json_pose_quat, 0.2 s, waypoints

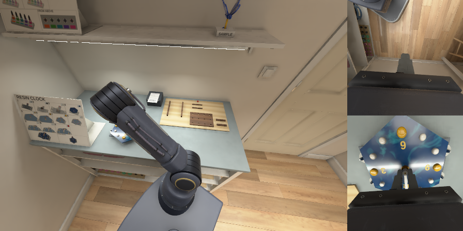R 541 -258 65, 1 0 -100, 86 51 0, 13. L 171 380 251, 1 0 -100, -48 88 -1, 0. Base. Head -54 49. Camera 18 -63 686, 39 -53 -75, -81 -59 0
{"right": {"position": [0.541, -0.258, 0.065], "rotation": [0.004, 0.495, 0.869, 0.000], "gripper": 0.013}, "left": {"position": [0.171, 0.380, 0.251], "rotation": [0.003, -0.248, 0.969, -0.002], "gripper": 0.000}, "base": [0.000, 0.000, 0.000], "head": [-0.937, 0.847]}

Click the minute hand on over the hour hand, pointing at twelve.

{"right": {"position": [0.540, -0.259, 0.056], "rotation": [0.004, 0.496, 0.868, 0.001], "gripper": 0.000}, "left": {"position": [0.172, 0.380, 0.251], "rotation": [0.005, -0.240, 0.971, -0.002]}, "head": [-0.935, 0.847]}
